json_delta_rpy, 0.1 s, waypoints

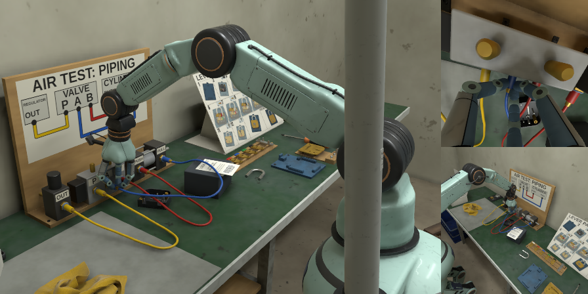R 653 39 58, 13 0 -99, -23 -97 -3, 4, tips 0 -19 143, 3 3 147, -6 3 147. Base. Camera -247 815 676, 53 -75 -40, -81 -58 2

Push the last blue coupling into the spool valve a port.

{"arm": {"position": {"x": 6.0, "y": -1.0, "z": -0.5}, "rotation": {"roll": 0.0, "pitch": -0.5, "yaw": -0.1}, "grip": 0.39, "thumb": {"thumb_x": 0.0, "thumb_y": 35.0, "thumb_z": -25.8}, "index": {"index_x": -43.8, "index_y": -26.0, "index_z": -62.9}, "middle": {"middle_x": 45.4, "middle_y": -25.6, "middle_z": -60.5}}, "base": {"forward": -0.1, "left": -0.2, "turn_left": 0.0}}
